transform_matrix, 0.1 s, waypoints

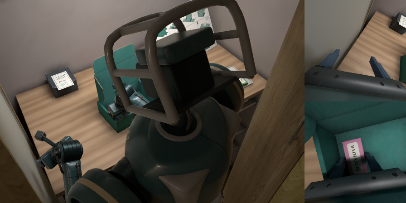R 469 -235 22, 33 -8 -94, -24 -97 0, 59. L 459 118 151, 71 -1 -71, -1 -100 0, 90. Base. Camera -160 345 1000, 41 -55 -73, -80 -60 0
right matrix: 0.914 -0.237 0.328 0.469 -0.222 -0.971 -0.083 -0.235 0.338 0.003 -0.941 0.022; gripper: 0.059
left matrix: 0.707 -0.014 0.707 0.459 -0.006 -1.000 -0.013 0.118 0.707 0.005 -0.707 0.151; gripper: 0.090
base: 0.000 0.000 0.000

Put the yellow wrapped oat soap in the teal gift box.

right matrix: 0.911 -0.235 0.338 0.467 -0.220 -0.972 -0.083 -0.235 0.348 0.001 -0.937 0.061
left matrix: 0.706 -0.007 0.708 0.460 0.000 -1.000 -0.009 0.118 0.708 0.006 -0.706 0.150
